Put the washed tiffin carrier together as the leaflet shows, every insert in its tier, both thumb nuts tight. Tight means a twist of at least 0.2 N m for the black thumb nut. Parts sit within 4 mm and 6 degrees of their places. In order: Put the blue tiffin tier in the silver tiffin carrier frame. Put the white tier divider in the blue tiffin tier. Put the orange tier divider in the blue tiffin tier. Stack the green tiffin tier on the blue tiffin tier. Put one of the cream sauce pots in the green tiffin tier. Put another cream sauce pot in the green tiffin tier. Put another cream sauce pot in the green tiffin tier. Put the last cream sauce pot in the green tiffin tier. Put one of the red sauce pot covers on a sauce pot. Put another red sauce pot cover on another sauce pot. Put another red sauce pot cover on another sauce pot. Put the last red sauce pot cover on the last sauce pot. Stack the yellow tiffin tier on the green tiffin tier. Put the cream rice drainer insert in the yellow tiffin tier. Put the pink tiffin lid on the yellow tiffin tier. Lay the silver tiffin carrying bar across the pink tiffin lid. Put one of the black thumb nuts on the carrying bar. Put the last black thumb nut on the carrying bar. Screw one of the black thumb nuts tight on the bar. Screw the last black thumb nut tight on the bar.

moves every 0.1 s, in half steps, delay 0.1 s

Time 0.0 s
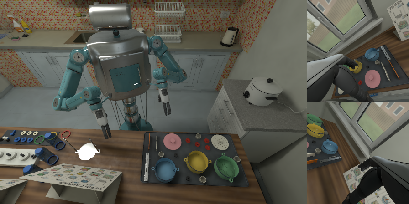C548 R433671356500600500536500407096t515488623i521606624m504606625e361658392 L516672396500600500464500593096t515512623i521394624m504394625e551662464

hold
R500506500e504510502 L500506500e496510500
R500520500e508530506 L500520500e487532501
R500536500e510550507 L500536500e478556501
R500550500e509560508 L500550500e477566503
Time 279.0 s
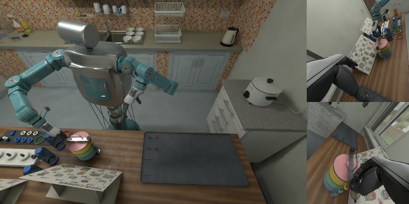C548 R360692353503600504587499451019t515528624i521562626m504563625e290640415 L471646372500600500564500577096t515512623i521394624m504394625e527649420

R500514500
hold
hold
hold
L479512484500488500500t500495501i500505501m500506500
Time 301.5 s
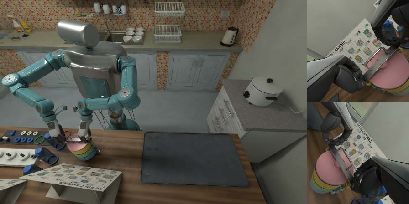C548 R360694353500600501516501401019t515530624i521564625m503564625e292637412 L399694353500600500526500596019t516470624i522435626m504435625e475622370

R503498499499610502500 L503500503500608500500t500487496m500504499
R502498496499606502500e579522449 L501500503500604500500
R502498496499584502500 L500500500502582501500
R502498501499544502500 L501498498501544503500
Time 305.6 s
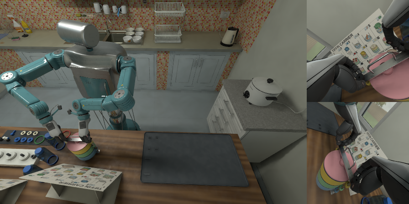C548 R360694353500600501543501410019t514530624i521564625m504564625e289633414 L399694353501600500497500600019t516469624i521434625m504436625e469623369

R504500500500606500500t502513497 L505498504502604501500t499488496
R505498498499610502500t502514496 L503500503500610500500e576468520
R503500497499608502500e580524448 L502500501502608501500
R501500498499590502500 L500498500502590501500
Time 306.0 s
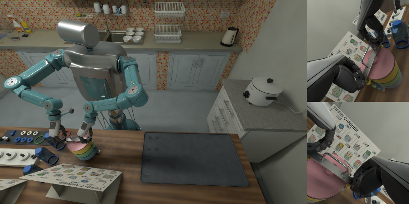C548 R360694353501600500471500404019t514529624i521563625m504563626e302638405 L399694354501600500566500575019t515469624i521434625m504435625e484616373

R502498501502550501500 L498496499501550503500
R501498503502518501500
hold
hold
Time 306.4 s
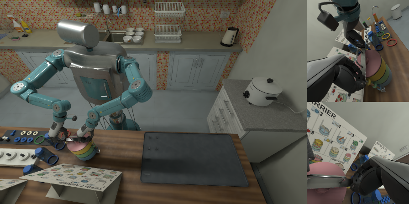C548 R360694352501600500442500419019t514529624i521563625m504563626e307640402 L399694353500600500586500551019t515469624i521435625m504436625e485613373

R502500501502496501500t503512497i500491498m500495498 L498498499500498500500t501489497i499507498
R502500501500494500500t501505499i500496499m500498499 L498498499500496500500t500496499i500503499m500501499
R501498503500494500500t500499500i500501500m500501500 L498496499500494500500t500501500i500499500m500499500
R501500503500488500500t500499500 L500498500500488500500
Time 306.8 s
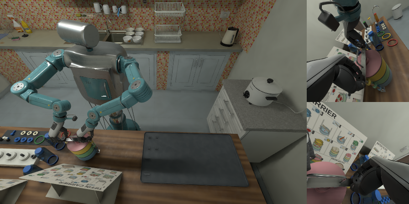C548 R360694352500600500443500418020t514529624i521564626m504564626e307640402 L399694353500600500585500552020t515470624i521435625m504436625e485613373

R501500503502454501500t500498500i500501500m500501500 L501500503500454500500t500501500i500498500m500498500
R500500504500416500500t500497500i500501500m500502500e436478537 L501500503500416500500t500501500i500497500m500497500
R499500506501394498500t500495500i500504500m500505500 L499500502498394499500t500503500i500496500m500496500
R498502504501388498500i500505499m500506499 L498500499498388499500i500497500m500497500e422526479
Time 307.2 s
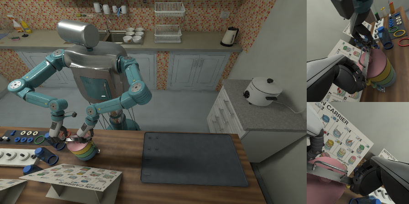C548 R360694353500600500482500402026t514526624i521567626m504567626e296636409 L399694354500600501557499582025t514472624i521432625m503432625e480620371

R497502501501396498500t501498500i500504499 L498500499498396499500t501503500i500499500
R496500500501406498500i500502499m500502499e467462525 L498500499498406499500
R496500500501414498500i500499500m500499500 L500502500500414500500t501502500
R497498497498422499500i500499500 L501502498500420500500e431520498
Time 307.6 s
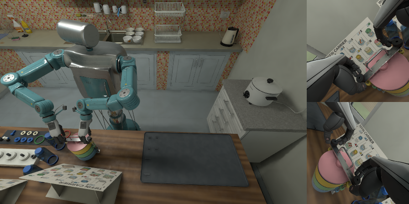C548 R360694354499600501552501415033t515523624i521571625m504572625e288630415 L399694353500600500488500599031t515476624i521430625m503430625e464625369

R498500495498426499500 L502502496501424498500m501500500
R500500496500434500500 L500500496501436498500
R502500496501460498500 L501500498500462500500
R502500501
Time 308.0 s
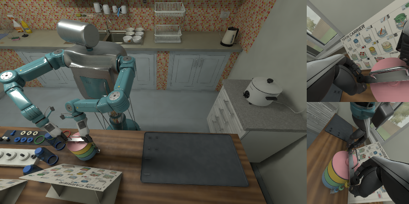C548 R359694353499600500584501446032t515523624i521570625m504571625e289629413 L399694353500600501445500583031t515476624i521430625m504430625e455628369

hold
hold
R500500500499502502500m500499500 L497500501499502497500i500501500m500501500
R500500500t500504500i500496500m500495500 L497500501499504497500t500496500i500505500m500505500
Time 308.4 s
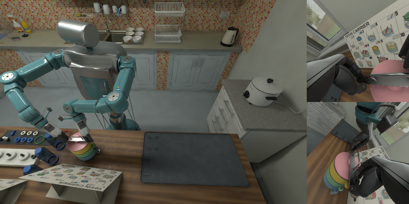C548 R360694353500600501587500451032t515523624i521570625m504571625e290630413 L399694353500600500440500580031t515476624i521430625m504430625e454629369

R501500503500504500500
R499500502500504500500t500504500i500496500m500495500 L500500500500504500500t500496500i500505500m500505500
R500500500500504500500t500504500i500496500m500495500 L500500500500504500500t500497500i499500500m500504500
R500500500500508500500t500504500i500496500m500499500 L500500500500508500500t500497500i500499500
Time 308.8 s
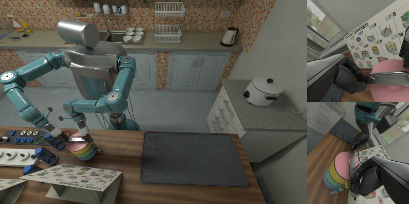C548 R360694353500600500586501449024t515527624i521566625m504566625e290630413 L399694353501600500442501581023t515473624i521434626m504435625e454629369

R499500502500532500500t500499500i500501500m500499499 L499500502500532500500t500501500i500502500m499500500
R498500504500556500500t501505498i500498499m500497498 L500500504500558500500t500495499i500506499m500502499e541476496
R500500504500570500500t502510497i499494498m500495498 L500500504502572501500t500493498i500507498
R501500503500580500500t501511497i499493498 L500500504502578501500t500494498
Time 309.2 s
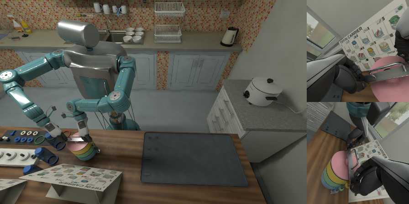C548 R360694353499600500569501428021t515529624i521565625m504566625e288628414 L399694353501600499468501595021t516471624i521434626m504436625e461625368

R502500501500588500500t501511497i499492498m500493498 L500500504502586501500t500493498i499507498m500503499e574476506
R503498499500596500500t501512497i500491498 L503500503502594501500t500492498i499508498
R503498499500606500500 L503500503502602501500t500491498i499509498m500504499e589476517
R501498498498610499500 L504500502502608501500t500489497i500510497m500504498
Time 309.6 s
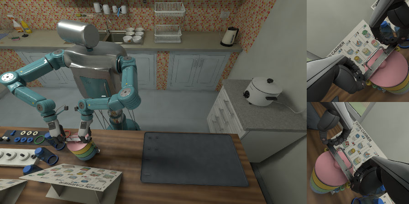C548 R360694353500600501521501402019t515530623i521564625m504565625e292631411 L399694354501600500522500598020t516470624i521434625m504436625e473622369

R500500496500608500500 L502500501502608501500t500488497i500511497m500505498e561466520
R499500497500592500500i499493498 L500500500502592501500
R498498499499554502500t500508498i499496499m501495498 L498498499499552502500i499511497
R497498501499520502500 L498498499499518502500
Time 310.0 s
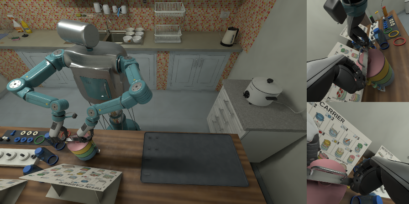C548 R361694352501600500449501414019t515530624i522563625m504565625e306636402 L399694354501600500582499558019t515470624i522435625m503437625e485615373

hold
Rt500510497
Ri500495498 Lt501489497i499509498m501504499
R497498501500498500500t500504499i500498499m500498499 L500498500500498500500t501495499i500504499m500502500
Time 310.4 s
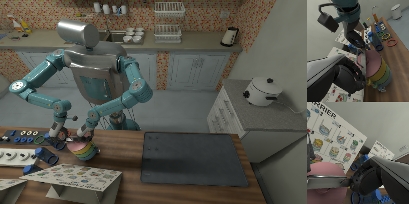C548 R360694352500600500442500419020t515530624i521564625m504565625e308637401 L399694353500600500586500551019t515470624i521435625m504437625e486614373

R495498502502496501500t500499500i499500500m500501500 L498498499502496501500t500501500i500500499m500500499
R495498502502494501500t500499500i500501500 L498500499502494501500t500501500i500499500m500499500
R496498500500494500500t500498500i500502500m500502500 L500500500500494500500t500502500i500498500m500498500
R499500502500466500500t500498500i500502500m500502500 L500502504501466498500t500502500i500498500m500498500e503530497
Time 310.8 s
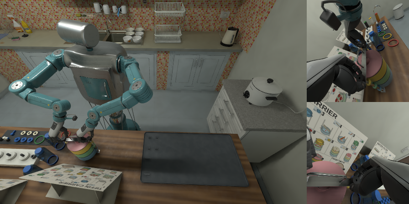C548 R360694352500600501444501417023t515528624i522566625m504566626e307637402 L399694353500600501584500554022t515472624i521434625m503435625e485615373

R500502504500426500500t500496500i500503500m500504500e443482532 L500502504501426498500t500504500i500496500m500496500
R499502506500398500500t500497500i500503500 L499500502498398499500t500503500m500497499
R498500505501388498500 L498498499496388498500m500498499
R498500504501392498500e441474546 L498500499498392499500m500499500
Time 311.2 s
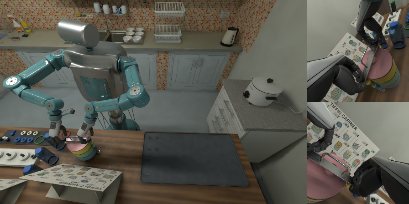C548 R360694353499600501495501400030t515524624i522569625m504570626e297634407 L399694354500600501545499589030t515475624i522430625m503431625e482621372

R498500499499402497500i500501500e463462530 L498500499498402499500e412520486
R498500499499410497500 L499500497498412499500e412508492
R499500497501418498500 L499500497498420499500t500501500m501499500
R500500496500426500500t500499500 L499500497499426497500
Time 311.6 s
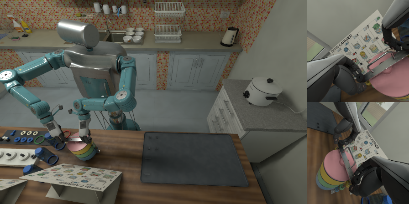C548 R359694354499600501560501420031t515524624i522570625m504570626e289627414 L399694353500600500478500597031t515476624i521430626m503430625e465626369

R502498495498432499500 L501500498501430498500e445518502
R503498499499452497500 L501500498500452500500
R502500501
R502500501500494500500
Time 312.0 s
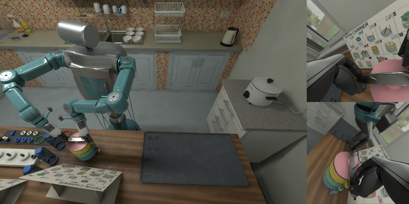C548 R360694353500600500587500450032t515523624i522571625m504570626e290628413 L399694353500600500440500580032t515476624i521430626m504429625e454629369

hold
L500502500500500500500
hold
L500500500
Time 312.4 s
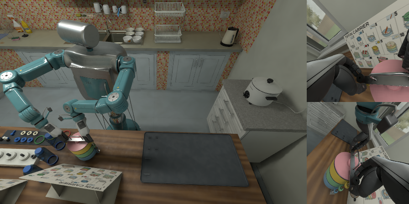C548 R360694353500600500587500451032t515523624i522571625m504570626e290628413 L399694353500600500440500580032t515476624i521430626m504429625e454630369

R499500502t500503501i500496500m500495500 Lt501497500i500505500m500504500
R499500502500502500500t500504501i500495500m500494500 L500500500500502500500t501496500
R497500501500504500500t500505500i500495500m500494500 L500500500500504500500i500506500m500504501
R500498500500504500500t500506500i500495500m500495500 L500500500500504500500t500497501i500501500m500504501
R500498500500504500500t500503499i499499500m500499499 L500500500500504500500t500497501m500505500
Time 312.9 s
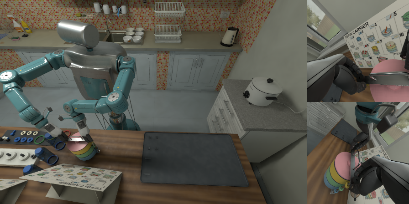C548 R360694353500600500587500450024t515527625i522566625m504565626e290628413 L399694353500600500441500581025t515473624i522434626m504433625e454630369

R500500500500504500500t501507498i499497499m500498498 Lt500496500
R497500501500514500500t501512497i499494498m500496498 L500500500500514500500t500497499i499505499m500502499
R499500502499536502500t501513496i500492497m500495498 L499500502500538500500t500492498i499508498m500503499
R499500502499558502500t501509497i500494498 L498498504500558500500t501488496i499511497m500504498
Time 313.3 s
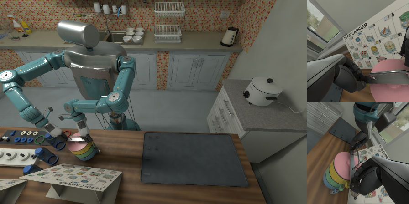C548 R360694353500600500584500445020t515530624i521565625m504565625e289627413 L399694353500600500445500584021t515471625i521434626m504436626e455629369

R500500504500568500500t501509497i500493498 L500498504500568500500t500489497i500509498e553476499
R501500503501578498500e503518499 L500500504502578501500t500491497
R502498501501588498500t501510497 L502500505502586501500t500490497i500510497
R503498499500596500500t501512497i499492498m500494498 L503500503502594501500t500488496i499511496m500504498
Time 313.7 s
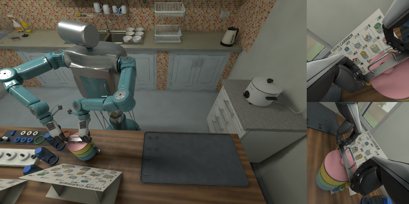C548 R360694353500600501544501410020t515530624i522565625m504565625e290628413 L399694353500600500498500600019t516470624i522435626m504437625e470624369

R503498499500606500500i499491497e552524457 L503500503502604501500t500487496i499512496m500505498e586476518
R503498497500610500500t502513496 L504500502500608500500
R502498496499606502500 L501500503502604501500
R499498497499590502500t501512497i499492498e570518459 L500498500502588501500e527462512
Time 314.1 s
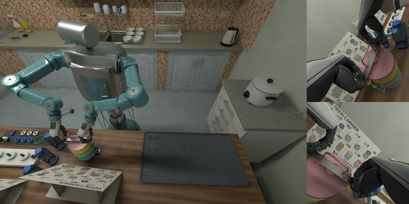C548 R360694353501600501480501402019t515530624i521564625m504564625e298632406 L399694354501600500558500581019t516470624i521435625m504437625e482620372

R498498499499552502500t501510498i499494499m501495499 L498496499501552503500
Rt501509498m501496499 L498498499
R499498502500502500500 Lt500490497i499509498m501504499
Lt500491498i499507498m501503499
